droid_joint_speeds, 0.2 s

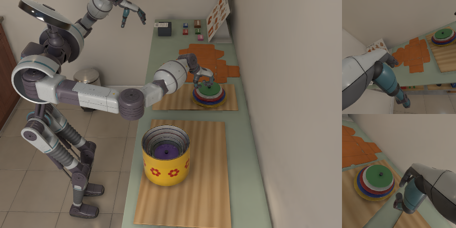R joints 106 16 -87 77 60 -62 44, 867 130 176, 0 1 -100, 92 40 0, 11, tips 24 36 133, 26 80 135, 9 54 93. L joints 1 65 64 135 71 -109 37, 404 555 370, 0 1 -100, -92 -38 0, 119, tips 21 14 152, 30 -130 154, 6 -130 154. Torso joints 491. Base. Camera 796 -1473 1373, -6 75 -66, 100 6 -2

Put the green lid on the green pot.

[-0.06, -0.51, 0.00, -0.69, 0.08, 0.16, -0.33, 0.90, 0.000, 0.000, 0.000, 0.000, 0.000, 0.000, 0.000, 0.000, 0.000, -0.01, -0.01, -0.01, 0.00, -0.01, 0.00, 0.00, 0.00, 0.000, 0.000, 0.000, 0.000, 0.000, 0.000, 0.000, 0.000, 0.000, 0.003, 0.000, 0.000, 0.00]
